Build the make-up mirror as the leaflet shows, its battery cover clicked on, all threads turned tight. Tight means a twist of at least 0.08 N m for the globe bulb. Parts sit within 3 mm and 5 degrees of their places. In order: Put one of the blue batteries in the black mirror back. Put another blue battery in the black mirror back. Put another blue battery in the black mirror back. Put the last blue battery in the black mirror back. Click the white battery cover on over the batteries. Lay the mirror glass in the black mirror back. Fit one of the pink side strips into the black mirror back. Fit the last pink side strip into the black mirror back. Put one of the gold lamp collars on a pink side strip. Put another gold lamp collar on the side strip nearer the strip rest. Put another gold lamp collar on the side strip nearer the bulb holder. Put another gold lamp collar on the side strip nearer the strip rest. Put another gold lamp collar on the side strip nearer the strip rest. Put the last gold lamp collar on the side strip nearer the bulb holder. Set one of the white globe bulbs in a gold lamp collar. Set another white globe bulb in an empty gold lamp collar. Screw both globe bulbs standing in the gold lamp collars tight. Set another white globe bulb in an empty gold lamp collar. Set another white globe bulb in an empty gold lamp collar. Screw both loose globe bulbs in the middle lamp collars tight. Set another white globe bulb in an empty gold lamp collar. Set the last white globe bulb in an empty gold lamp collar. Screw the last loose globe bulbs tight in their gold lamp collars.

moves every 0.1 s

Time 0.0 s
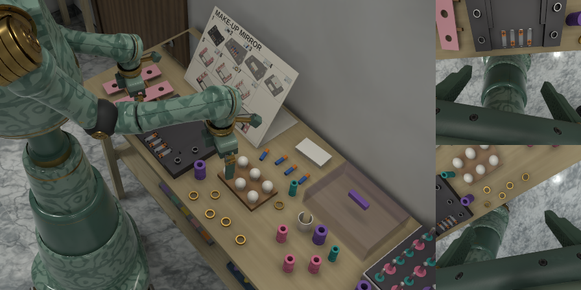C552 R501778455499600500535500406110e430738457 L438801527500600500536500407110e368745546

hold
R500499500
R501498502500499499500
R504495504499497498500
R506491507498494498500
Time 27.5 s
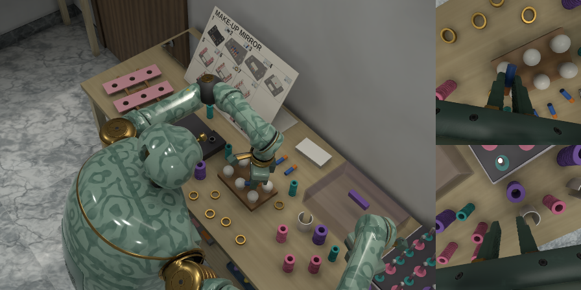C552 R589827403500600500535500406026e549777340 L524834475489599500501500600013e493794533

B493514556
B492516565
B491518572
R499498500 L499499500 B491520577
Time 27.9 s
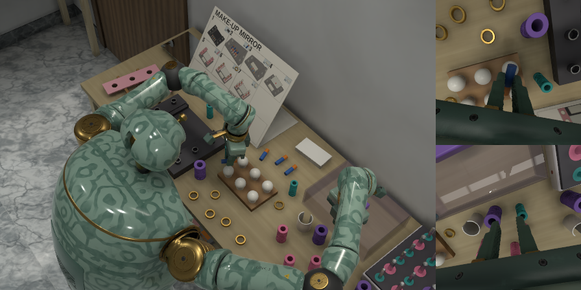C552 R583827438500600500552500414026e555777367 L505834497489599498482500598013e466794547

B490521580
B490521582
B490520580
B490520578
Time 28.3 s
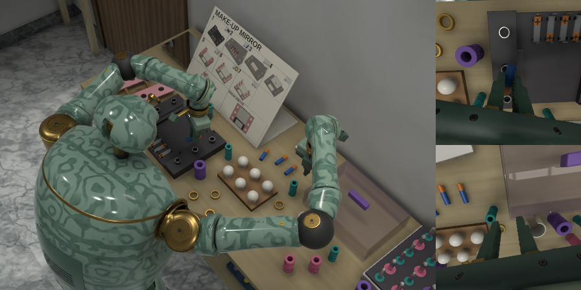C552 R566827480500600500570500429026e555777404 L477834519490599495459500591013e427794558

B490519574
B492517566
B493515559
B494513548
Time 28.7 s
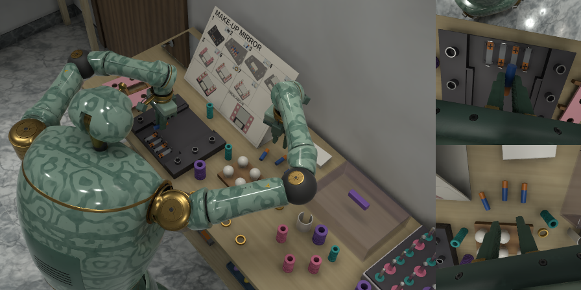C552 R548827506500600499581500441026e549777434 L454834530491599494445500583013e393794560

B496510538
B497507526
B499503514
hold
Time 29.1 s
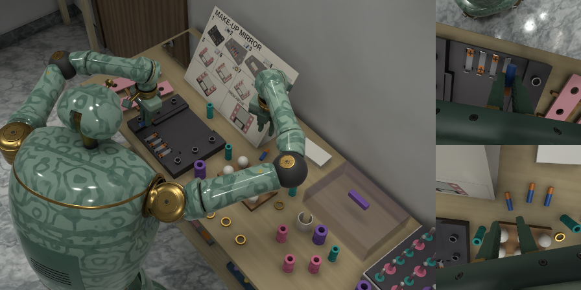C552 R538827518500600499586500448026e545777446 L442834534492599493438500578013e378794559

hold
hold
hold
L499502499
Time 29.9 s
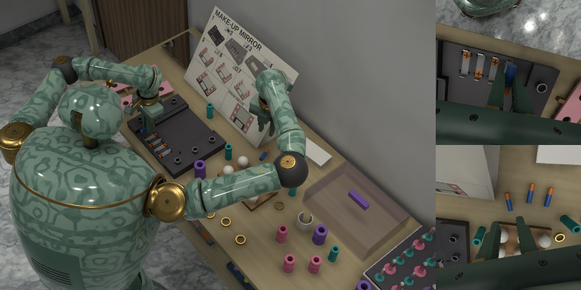C552 R538827518500600500586500448026e545777446 L442841533491599493438500578013e379799559

hold
hold
hold
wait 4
R500519500 L500512501500501501500
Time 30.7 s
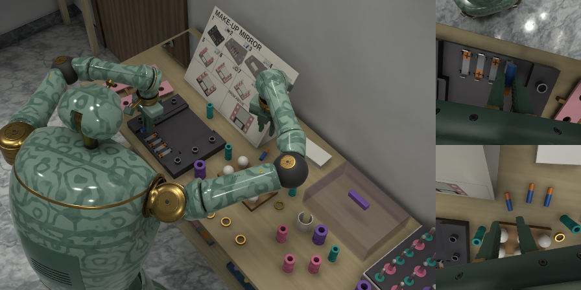C552 R538827518500600500586500448026e545777446 L442841533491599493438500578013e379799559

R501538500 L501524502500502501500
R502548500500501500500 L502526501
R501545500501501500500 L501517500500501500500
R499541499 L499507499
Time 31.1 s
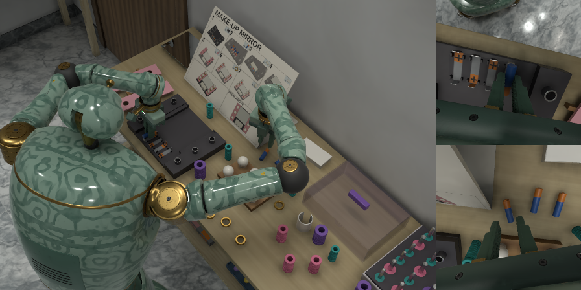C552 R539844518500600499585500448026e546784447 L443850534490599493439500580013e379807559

R499536499
R500528499 L502500501
R500518499 L504500502
R500508499 L503499502
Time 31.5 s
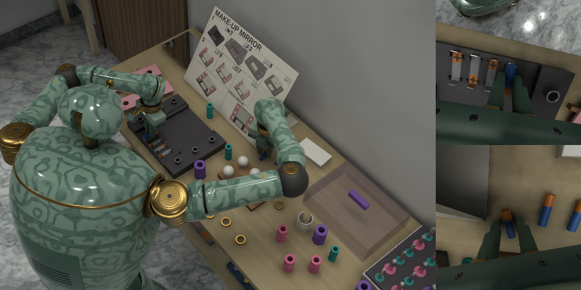C552 R539857518500600500585500448026e547789447 L443851534490599493440500580013e380807558

R499502499500500500474 L500499501501500499500
R499499500 L499501500504500495500
L500504500507500491500
R500499500 L500506499505500493500
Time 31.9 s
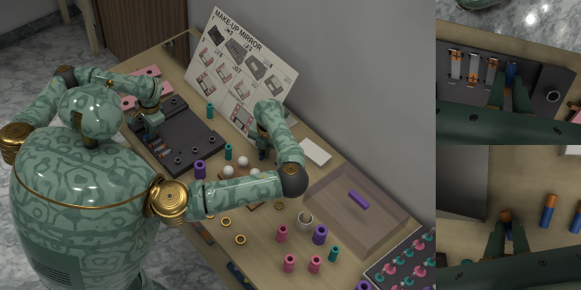C552 R538857518500600500585500448013e547790447 L443851535495600497440499580013e377810558

L499506499
L499507499
L499509499
hold
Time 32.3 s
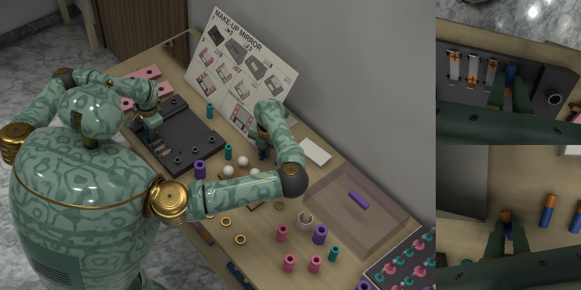C552 R538857518500600500585500448013e547790447 L443853535499600500440500580013e376811558

hold
hold
L499505500500500500510
L499505500500500500507
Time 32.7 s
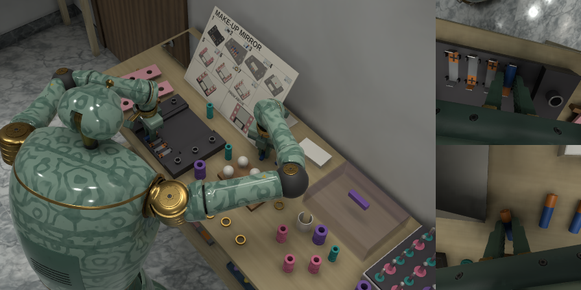C552 R538857518500600500585500448013e547790447 L443853535500600500439500580017e376812558

hold
hold
L499495499e501499500
L499484499
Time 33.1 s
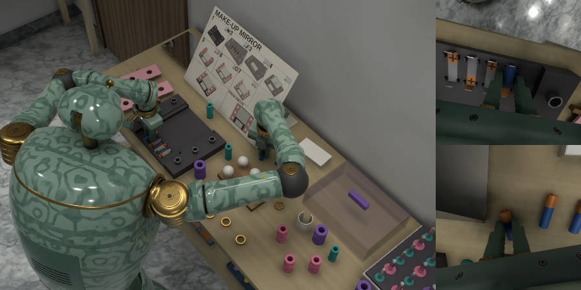C552 R538857518500600500585500448013e547790447 L443853535500600500439500580020e376813558

L500479499
L499487499501500500500
hold
hold
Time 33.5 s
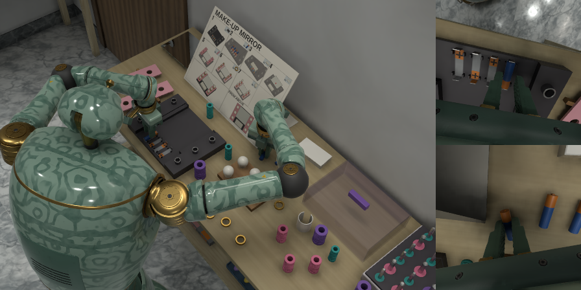C552 R538857518500600500585500448013e547790447 L443848534500600501439499580020e376808559

hold
L500499499500500500481
hold
hold
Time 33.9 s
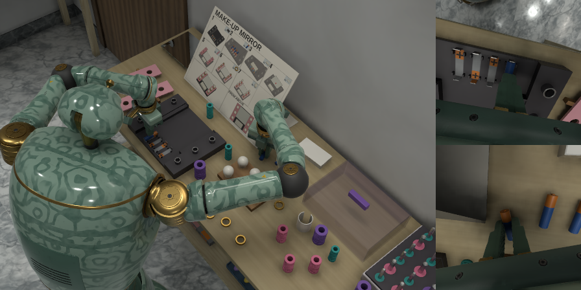C552 R538857518500600500585500448013e547790447 L443848534500600501439499580000e376808559

hold
R500492500 L500503500
R500480500 L500508500
R499466499 L499512500
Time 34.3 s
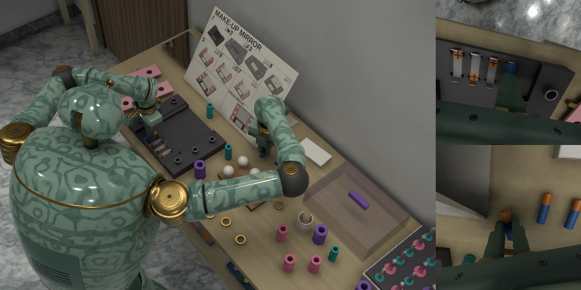C552 R539852518500600500585500448013e547789447 L443850535500600500439499580000e376809559

R497454499 L499514499
R487453500500501500500e496477502 L499514499
R470463503500504499500e495476506
R455479504501506499500 L499507499
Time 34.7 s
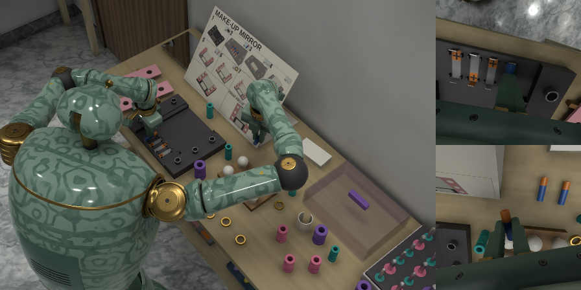C552 R530835518501600501583499445013e545780447 L443851535500600501439499580000e376811558

R447491505501507499500 L499496499
R445497504501507499500 L499481499
R444499504502507499500 L500465499
R443499503502507499500 L495461506
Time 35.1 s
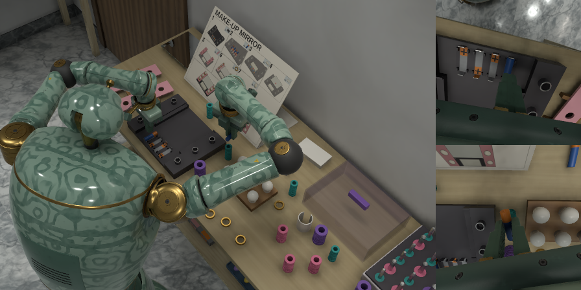C552 R508834520504600503577499436013e542774455 L443842534500600501440499580000e377804560

R443500503502507499500 L485467517e482478504
R443500504501507499500 L475478529
R442500504502507500500 L469488535
R443500504502506500500 L467496537
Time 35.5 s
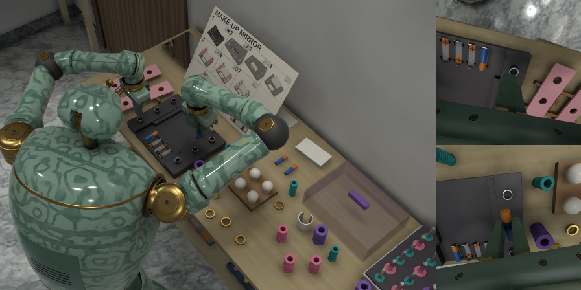C552 R484834522506600504570499429013e533766469 L433834547500600500439500580000e366797561

R444500504502506499500 L467500538500500500500
R443501504502507499500 L467500539
R443503504502508499500 L467500538
R451509503502507500500 L467500538
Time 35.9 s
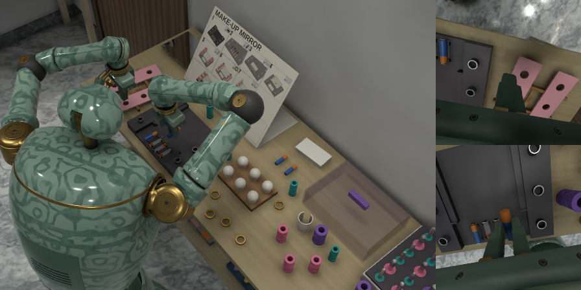C552 R464835524508599506564499423013e518758483 L421834561500600500440500580000e351800561

R463519502501504500500 L467500538
R477521501 L474499530
R490512501 L487499515e489498498
hold
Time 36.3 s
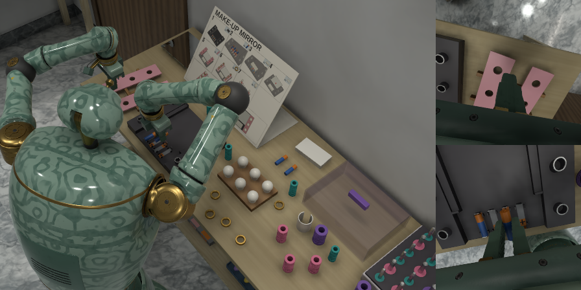C552 R453841525509599506561499421013e509759491 L411834573500600500439500580000e343801560

L501499499
hold
hold
R497513499
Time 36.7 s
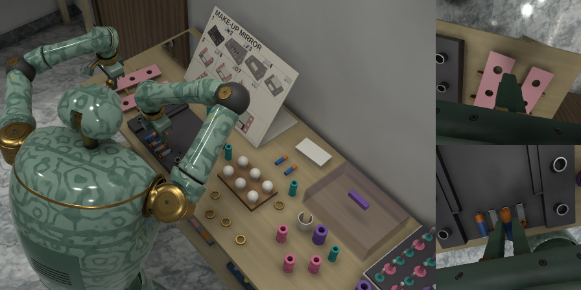C552 R453841525509599506561500421013e509759491 L411834573500600500439500580000e343800560

R494525499
R495526499501500501500
R497516500
R499508499
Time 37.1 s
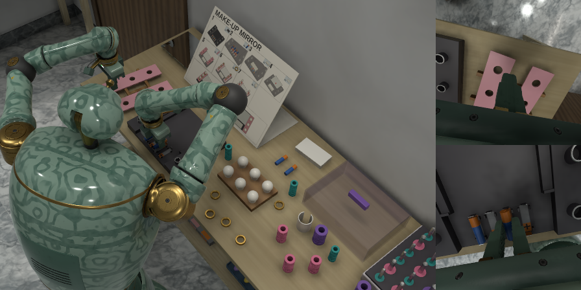C552 R452851525508599507561501421013e508765495 L411834573500600500439499580000e343800560

hold
R498500498
R497499497
R497499497
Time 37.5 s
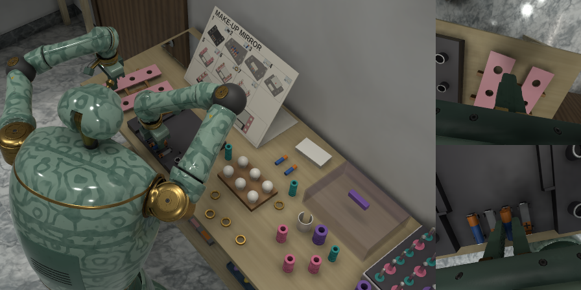C552 R451851524508599507561501421013e507765496 L411834573500600500439499580000e343800560

R498500498499500500500
R499502499496500505500
R499504499493500509500
R500506499494500508500
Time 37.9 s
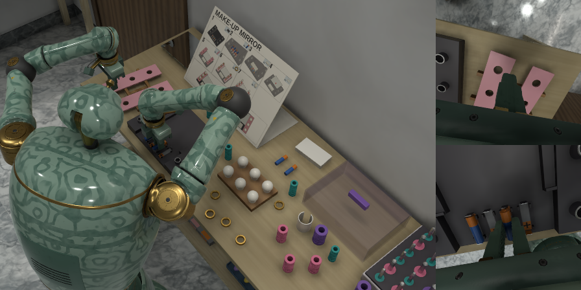C552 R451852524500600501561501421013e510768495 L411834573500600500439499580000e343800560

R500506499
R500507499
R500508499
R500508499
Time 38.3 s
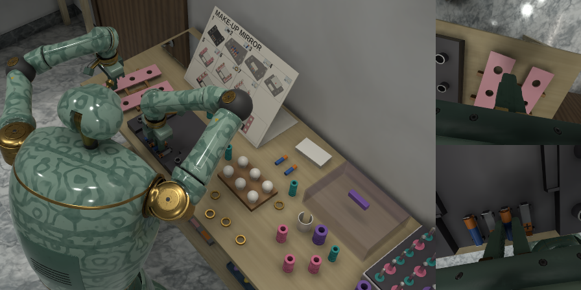C552 R451853524499600500561501421013e512770495 L411834573500600501439499580000e343800560

hold
hold
R500504499500500500510
R500504499500500500507
hold
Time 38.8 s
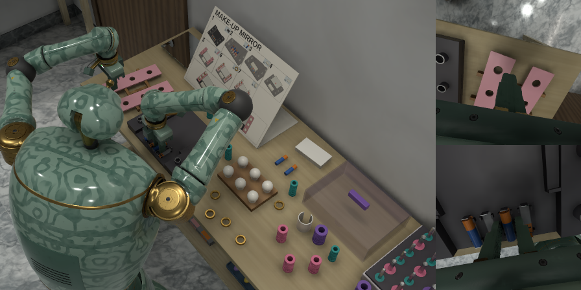C552 R451854524499600500561501421022e512771496 L411834573500600500439500580000e343800560

hold
R500499500
R500490501
R501480501
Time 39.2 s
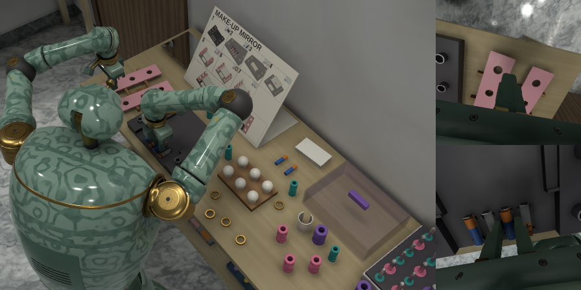C552 R451852524499600500561501421020e511770495 L411834573500600500439500580000e343800560

R501483500
R500492499
hold
hold
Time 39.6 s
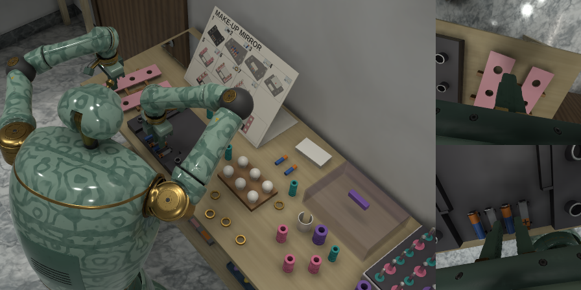C552 R451849524499600500561501421020e512767494 L411834573500600500439500580000e343800560

R500500500500500500480
hold
hold
hold
R499500499
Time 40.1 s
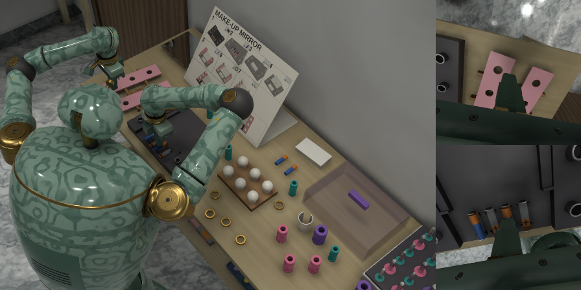C552 R451849524499600500561501421000e512767494 L411834573500600500439499580000e343800560

R500505499
R500511499
R500514499
R499513500
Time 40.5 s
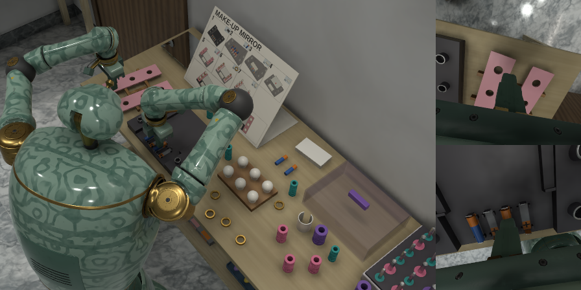C552 R451851524499600501561501421000e512768494 L411834573500600501439499580000e343800560

R500514500
R500512499
R500502500
R500488500
